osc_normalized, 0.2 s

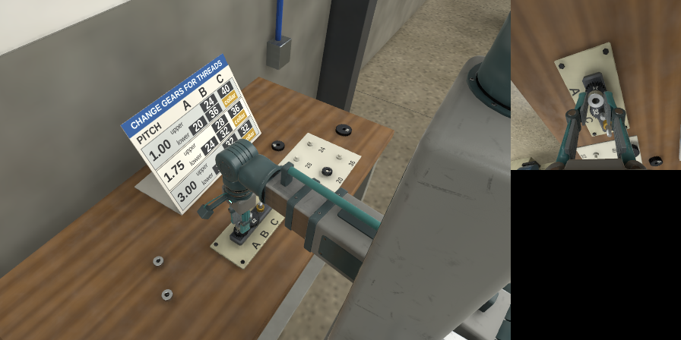R 124 530 76, 0 0 -100, 26 96 0, 25. Camera -281 200 833, 56 39 -73, 58 -82 1

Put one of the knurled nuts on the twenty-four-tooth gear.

[0.001, 0.002, -0.019, 0.000, 0.000, 0.000, 0.69]
